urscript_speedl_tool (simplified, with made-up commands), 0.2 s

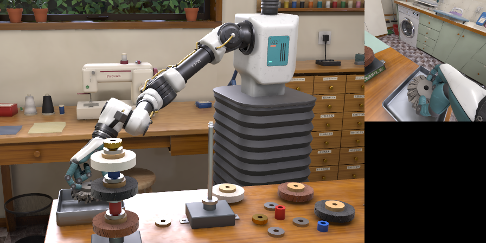R -238 485 1152, 18 91 -37, -90 0 -43, 26, tips 17 19 107, 17 75 108, 6 45 63, -10 42 56, -22 42 51. Base. Camera 551, 0 25 97, 100 0 0

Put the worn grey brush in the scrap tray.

speedl(in_tool([-0.051, 0.005, 0.111, 0.01, 0.00, 0.04]), a=5)
rq_move(227)
set_thumb([0.000, 0.000, 0.000])
set_index([0.000, 0.000, 0.000])
set_middle([0.000, 0.000, 0.000])
set_ring([0.000, 0.000, 0.000])
set_little([0.000, 0.000, 0.000])
set_base([0.000, 0.000, 0.00])
